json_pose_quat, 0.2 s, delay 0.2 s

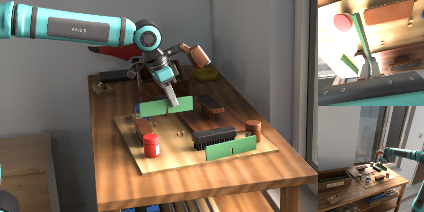R 577 -268 948, 28 -13 -95, 39 92 -1, 5. Base. Camera -363 -1482 1472, 56 76 -33, 79 -61 -7
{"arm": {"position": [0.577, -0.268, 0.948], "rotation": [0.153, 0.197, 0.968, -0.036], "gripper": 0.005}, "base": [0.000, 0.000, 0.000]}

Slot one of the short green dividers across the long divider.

{"arm": {"position": [0.649, -0.163, 0.947], "rotation": [0.154, 0.189, 0.969, -0.028], "gripper": 0.000}}
